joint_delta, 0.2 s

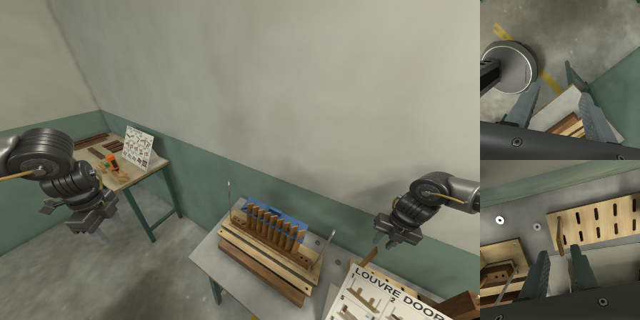R joints 98 76 -119 97 -69 -1 150, 401 -576 238, 0 0 -100, -64 -77 0, 28. L joints 118 50 -119 118 -76 12 -120, 459 350 384, 0 0 -100, 100 -9 0, 52. Torso joints 941. Base. Camera 138 -10 835, 82 -9 -56, -11 -99 0

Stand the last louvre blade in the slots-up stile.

R476490495486526499496500 L500499500499500500499500 B500500500
